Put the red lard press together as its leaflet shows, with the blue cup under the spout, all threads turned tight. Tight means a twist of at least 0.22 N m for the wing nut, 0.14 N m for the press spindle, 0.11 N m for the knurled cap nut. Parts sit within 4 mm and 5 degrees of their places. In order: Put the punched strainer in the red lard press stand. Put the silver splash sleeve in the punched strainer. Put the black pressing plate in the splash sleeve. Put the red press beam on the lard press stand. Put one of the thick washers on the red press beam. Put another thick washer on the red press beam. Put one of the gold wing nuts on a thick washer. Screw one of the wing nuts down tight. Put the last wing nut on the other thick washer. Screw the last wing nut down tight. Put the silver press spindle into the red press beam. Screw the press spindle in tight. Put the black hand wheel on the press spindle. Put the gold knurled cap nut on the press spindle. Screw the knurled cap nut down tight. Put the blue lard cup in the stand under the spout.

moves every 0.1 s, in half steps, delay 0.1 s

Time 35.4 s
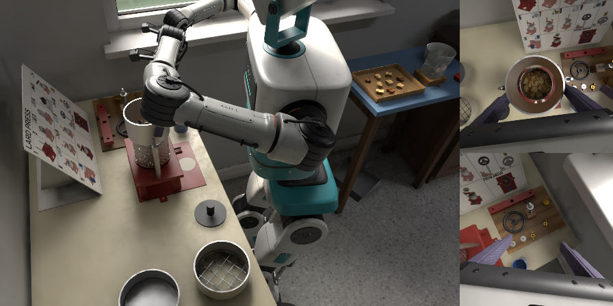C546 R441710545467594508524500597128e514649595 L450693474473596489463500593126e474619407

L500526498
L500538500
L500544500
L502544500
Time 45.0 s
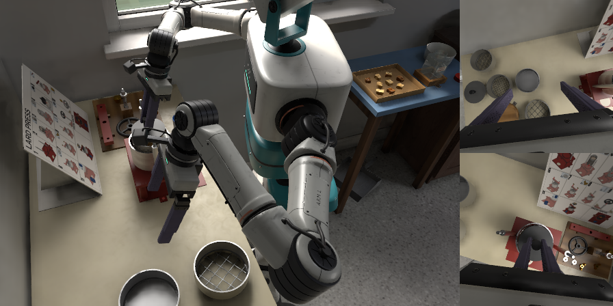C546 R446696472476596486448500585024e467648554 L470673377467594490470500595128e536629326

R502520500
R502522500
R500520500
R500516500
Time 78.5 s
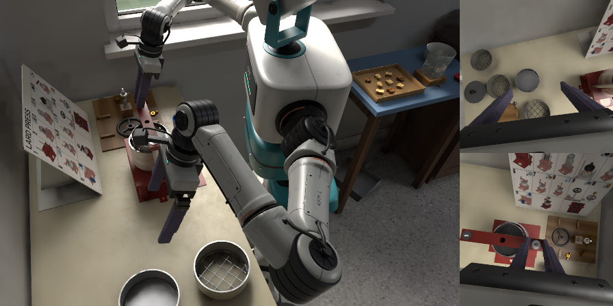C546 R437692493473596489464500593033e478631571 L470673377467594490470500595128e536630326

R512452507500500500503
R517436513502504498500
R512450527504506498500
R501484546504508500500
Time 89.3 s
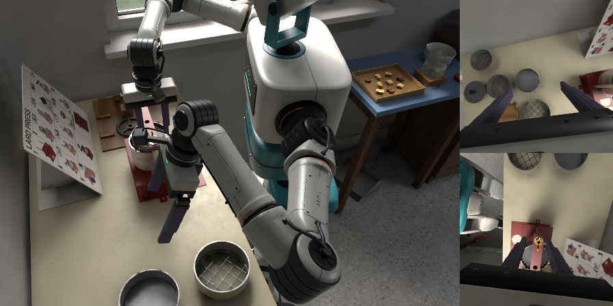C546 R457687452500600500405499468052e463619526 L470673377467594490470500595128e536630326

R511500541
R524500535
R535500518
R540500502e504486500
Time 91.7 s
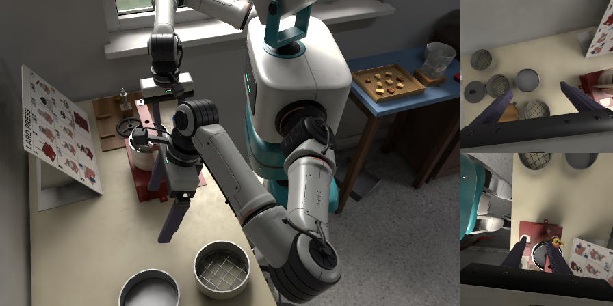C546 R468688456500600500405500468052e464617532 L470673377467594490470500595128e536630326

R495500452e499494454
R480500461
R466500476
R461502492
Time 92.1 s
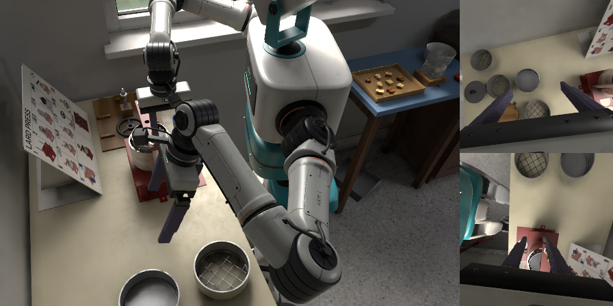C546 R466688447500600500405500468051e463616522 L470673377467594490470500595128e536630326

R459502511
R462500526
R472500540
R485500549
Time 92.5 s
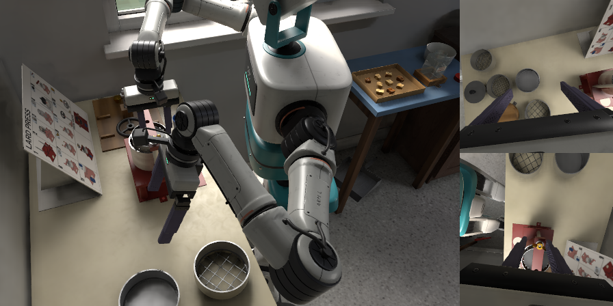C546 R458688450501600499405500468052e463618524 L470673377467594490470500595128e536630326

R503500548
R518500539
R530500526
R539500512
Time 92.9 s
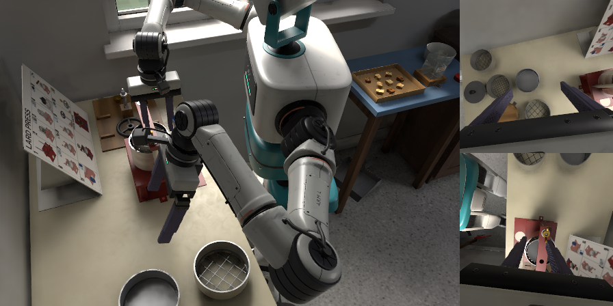C546 R459688459500600499405500468052e464618534 L470673377467594490470500595128e536630326

R542500493
R539500476
R530502460
R517502451
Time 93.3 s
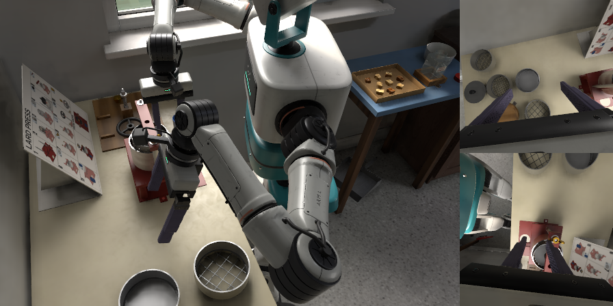C546 R467688457500600500405500468052e464617533 L470673377467594490470500595128e536630326

R501500450
R483500457
R468500472
R461500488
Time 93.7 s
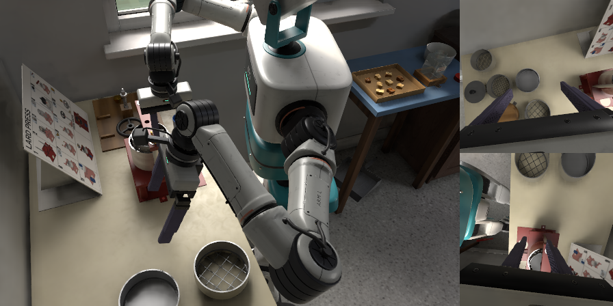C546 R466688447501600500405501468051e463617523 L470673377467594490470500595128e536630326

R458500505
R461500522
R470502538
R481502547e503498544
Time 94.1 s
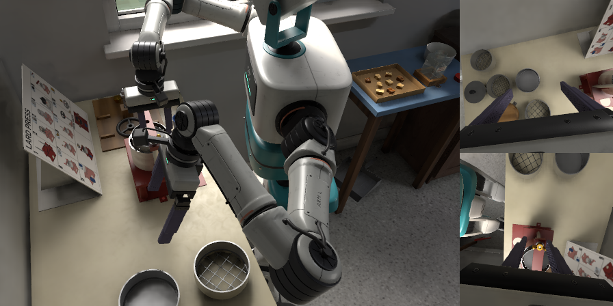C546 R458688449501600499405500468052e463619524 L470673377467594490470500595128e536630326

R497502550e507492546
R515500543
R530500530
R537500516
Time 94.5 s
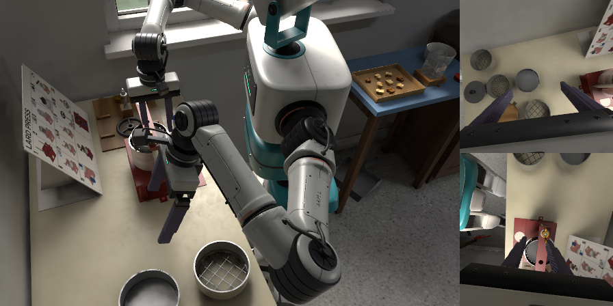C546 R459688459500600499405500468052e464618534 L470673377467594490470500595128e536630326

R542500497
R541500479
R532500464
R519500453
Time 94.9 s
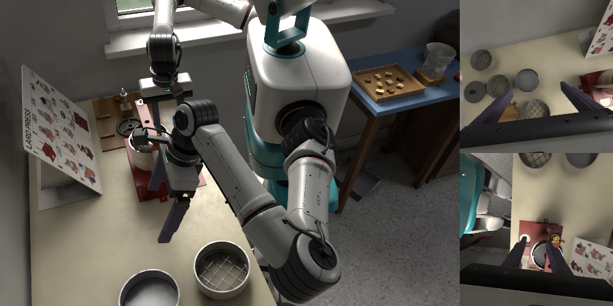C546 R467689457500600500405500468052e464617533 L470673377467594490470500595128e536630326

R505500450
R489500455
R474500468
R465502478
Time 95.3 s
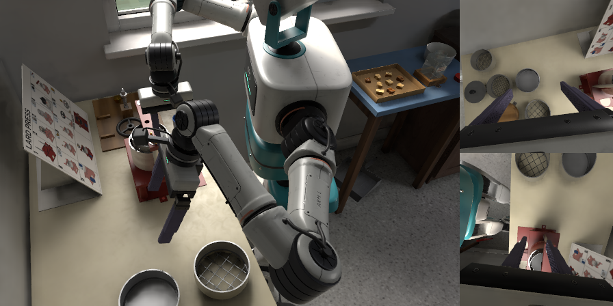C546 R467688447500600500405500468052e463617523 L470673377467594490470500595128e536630326

R461502482
R463500484
R468500504
R472500526500506502500
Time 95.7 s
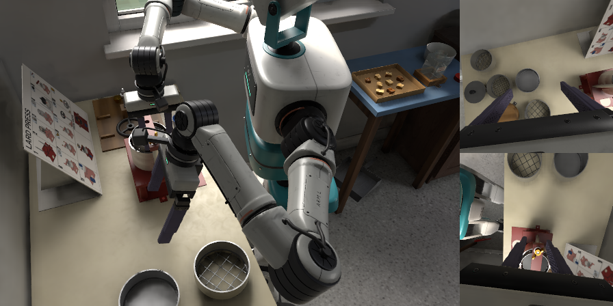C546 R459689444501600500405500468052e463618519 L470673377467594490470500595128e536630326

R480504533500536500500
R490506527500568500500
R495508514500582500500
R498508504500584500500e504484504
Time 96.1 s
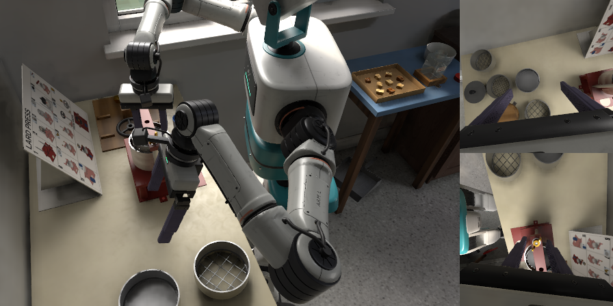C546 R455690450500600500400500502052e463618525 L470673377467594490470500595128e536630326

R500508500500584500500e506480498
R500508500500578500500
R500506500500548500500
R500502500500516500500
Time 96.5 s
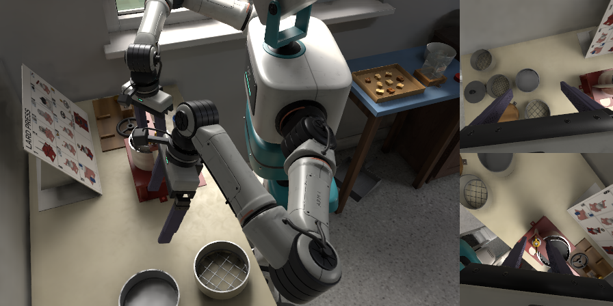C546 R455691451500600500418500557052e464615525 L470673377467594490470500595128e536630326

hold
hold
hold
R500500500500466500500
R500500500500436500460
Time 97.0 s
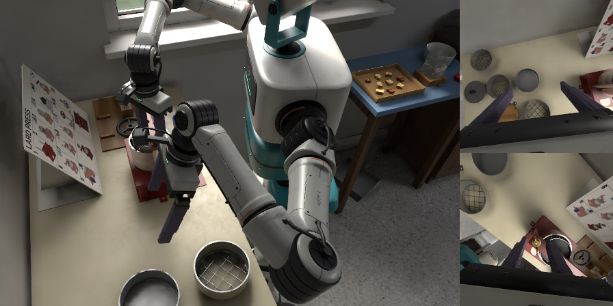C546 R455691450500600500418500557052e464615525 L470673377467594490470500595128e536630326

R500500500500454500460
R500500500500484500460
hold
R500500500500500500462
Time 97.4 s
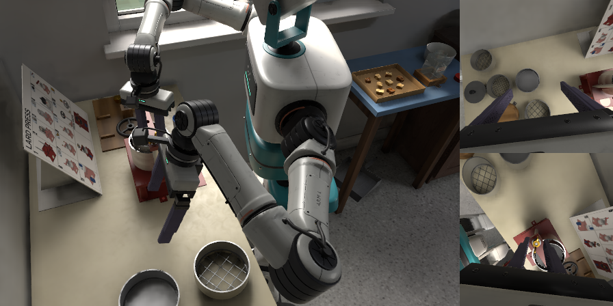C546 R455692450500600500405500532027e463617525 L470673377467594490470500595128e536630326

hold
hold
hold
R500500500500508500500
R500500500500544500500
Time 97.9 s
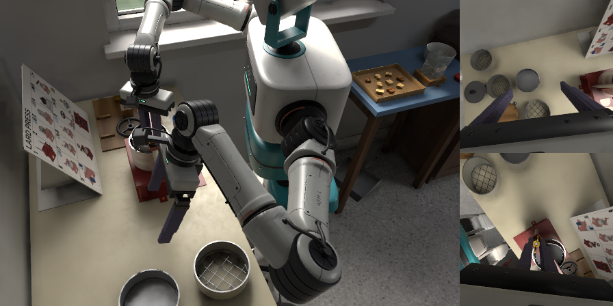C546 R455691450500600500405500532017e463617525 L470673377467594490470500595128e536630326

R500500500500580500500
R500500500500598500500
R500500500500600500500
R502500500500602500500e510474495
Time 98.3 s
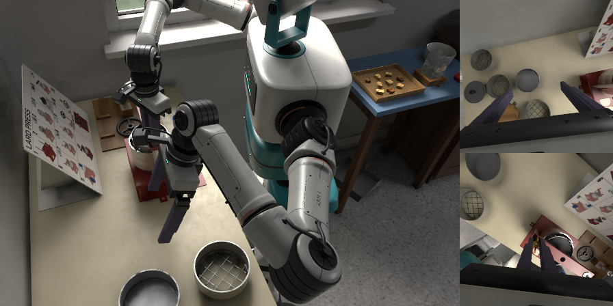C546 R455692450500600500433500574017e464615525 L470673377467594490470500595128e536630326

R502500500500602500500
R502500500500600498500
R502500500500598498500
R502500500500588500500
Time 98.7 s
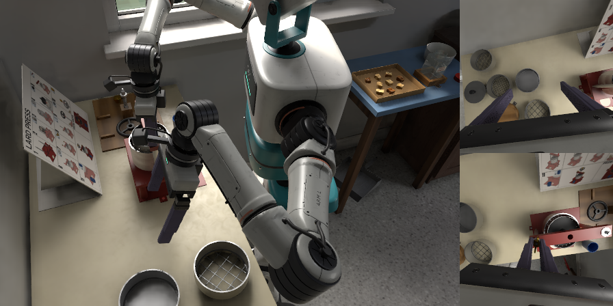C546 R455692451500600500502500600017e466610524 L470673377467594490470500595128e536630326

R500500498500574500500
R500500500500566500500
R498500500500564500500e510480493
R498500500500564500500
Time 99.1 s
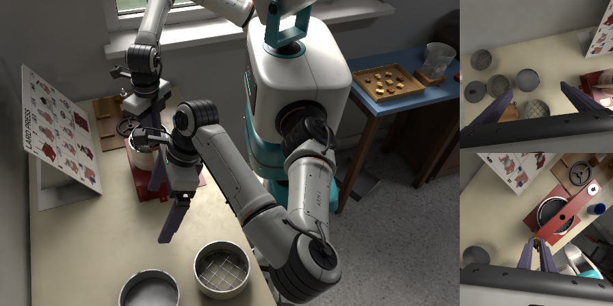C546 R455692450500600500557500582016e468606523 L470673377467594490470500595128e536630326

R498500500500562500500
R500500500500540500500
R500500500500516500500
hold
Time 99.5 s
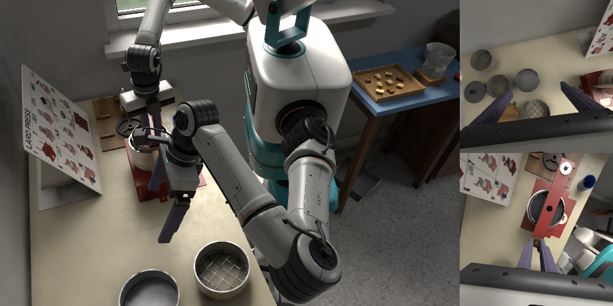C546 R455692451500600500584500554016e469603521 L470673377467594490470500595128e536630326

hold
R500500500500504500520
hold
hold
hold
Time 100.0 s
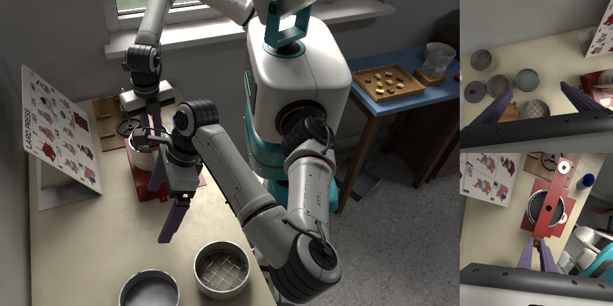C546 R455692451500600500585500553026e469603521 L470673377467594490470500595128e536630326

hold
hold
R500490500
R500470500
R498448504498498502500
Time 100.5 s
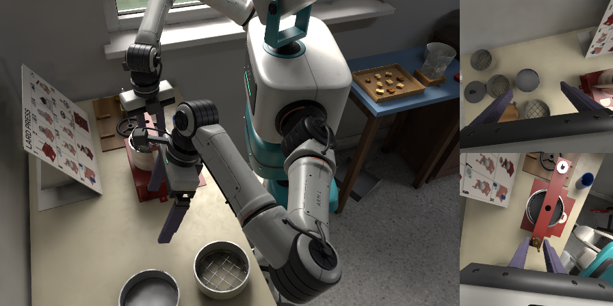C546 R455691451500600500585500552036e469602522 L470673377467594490470500595128e536630326

R495430510495496508500
R486434531489492519500
R474458560482488531500
R469482588482486533500
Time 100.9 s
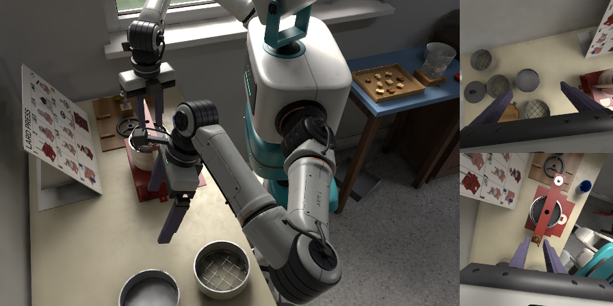C546 R454678454492600495583509554036e474596529 L470673377467594490470500595128e536630326

R469494608492482527500
R467504618505480518500e543518612
R467512622515478511500
R469520622518478507500
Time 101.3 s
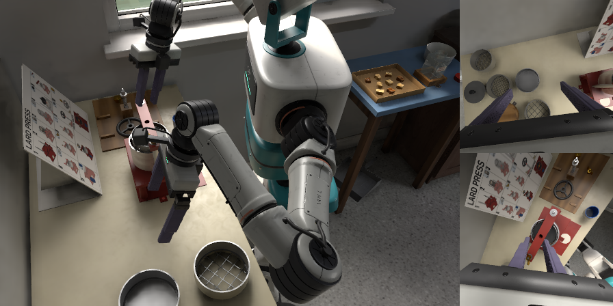C546 R447676476473595486571529564036e483597557 L470673377467594490470500595128e536630326

R471530622520478505500
R471540620520476505500e534544568
R473550618520476505500e536544560
R475558612520476503500e532560556
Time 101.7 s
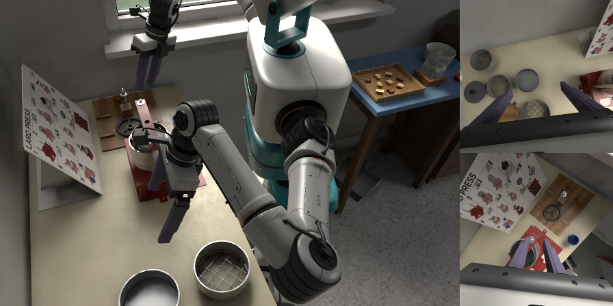C546 R441682502471595493557523579036e492606575 L470673377467594490470500595128e536630326

R474566606520476503500e527572550
R474574602520476501500e527576546
R478580598518476501500
R480584593516478501500e530558530
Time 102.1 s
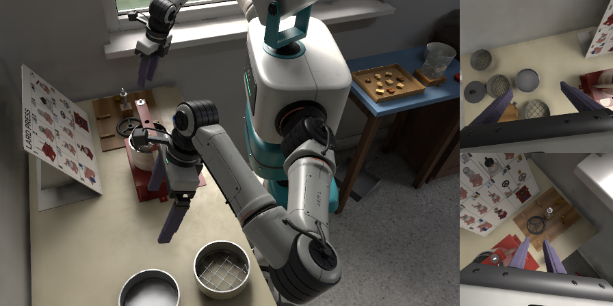C546 R436696526470595501541512591036e499621586 L470673377467594490470500595128e536630326

R478584592516478501500e528550524
R478586592514480499500e525552520
R479586589510480497500e525542516
R481582577504484498500e519526511
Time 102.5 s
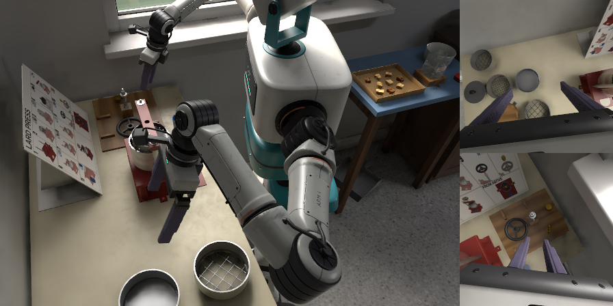C546 R431715546470595506525501597036e505633592 L470673377467594490470500595128e536630326

R479576553500488502500e504524504
R480564529500492502500e494522500
R485548511500496502500e488514495
R490528501e488504495
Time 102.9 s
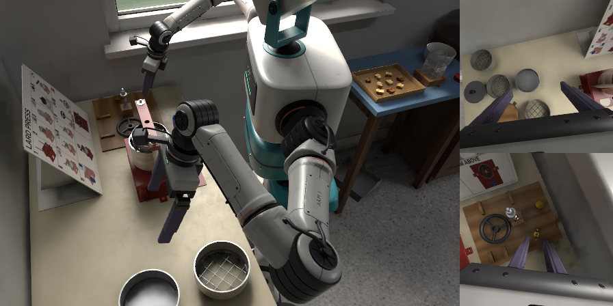C546 R427732559470595505515500599036e506639593 L470673377467594490470500595128e536630326

hold
R498502500
hold
hold
